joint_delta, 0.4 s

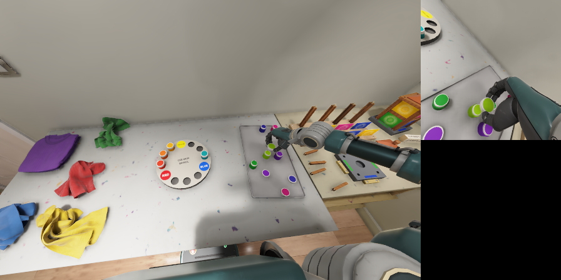R joints 87 85 -112 110 64 -31 24, 478 -348 104, 1 0 -100, 97 25 1, 29, tips 15 26 124, 24 71 125, 6 69 125, -10 43 56, -22 42 51. Torso joints 739. Base. Camera 127 -14 653, 61 -6 -79, -11 -99 0

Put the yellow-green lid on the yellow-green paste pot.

R445467486463431560561485t502521494i498488497m500491497r500500500l501499500 B500500500
